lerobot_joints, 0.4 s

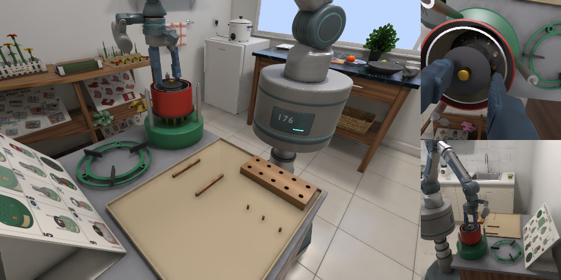R joints 51 30 104 -1 46 67, 369 -417 226, -1 0 -100, 89 -46 0, 49. Torso joints 272. Base. Camera 917 19 454, -75 -35 -56, -43 90 2
{"j1.pos": 50.7, "j2.pos": 30.1, "j3.pos": 104.2, "j4.pos": -0.6, "j5.pos": 45.6, "j6.pos": 67.1, "grip.pos": 55, "t1.pos": 272.2, "forward.pos": 0.0, "left.pos": 0.0, "turn_left.pos": 0.0}

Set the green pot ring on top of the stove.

{"j1.pos": 46.8, "j2.pos": 31.7, "j3.pos": 95.9, "j4.pos": -0.6, "j5.pos": 52.2, "j6.pos": 76.8, "grip.pos": 55, "t1.pos": 272.2, "forward.pos": 0.0, "left.pos": -0.1, "turn_left.pos": 0.0}
